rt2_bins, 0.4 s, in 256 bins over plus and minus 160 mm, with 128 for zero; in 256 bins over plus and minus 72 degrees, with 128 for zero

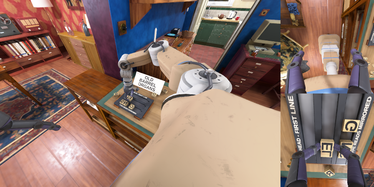R 402 -459 50, 0 0 -100, -1 100 0, 31, tips 0 -25 145, 0 23 146. L 346 30 339, 0 0 -100, 0 -100 0, 126, tips 0 75 146, 0 -74 147. Base. Head -58 45. Camera 62 -72 611, 37 -60 -71, -85 -53 0

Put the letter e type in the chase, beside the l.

0 130 128 123 128 128 128 221 128 119 131 128 141 132 128 128 128 128 128 128 0 128 128 128 128 128 128 128 128 128 128 128
